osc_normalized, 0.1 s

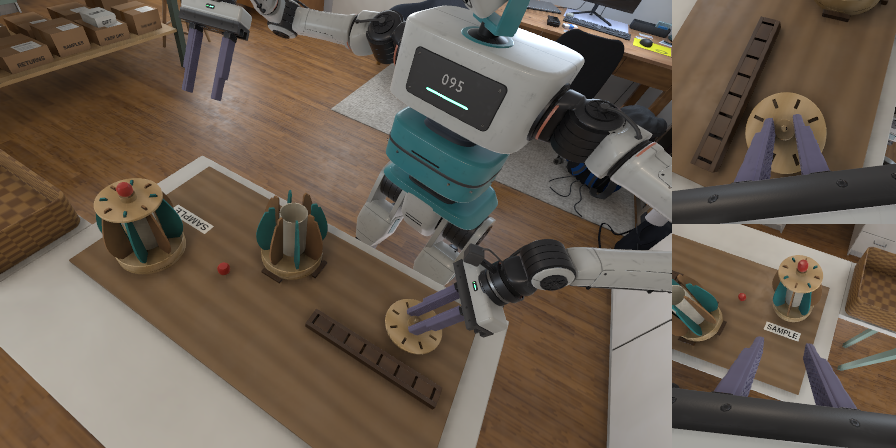R 481 -374 282, 52 25 -81, 44 -90 0, 56. L 420 222 53, 34 -39 -86, -75 -66 0, 26. Base. Camera 792 270 656, -53 -41 -75, -70 70 11

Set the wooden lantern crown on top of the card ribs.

[0.000, 0.000, 0.000, 0.000, 0.000, 0.000, 0.13, 0.019, -0.096, 0.113, -0.005, -0.002, 0.008, 0.98, 0.000, 0.000, 0.000]
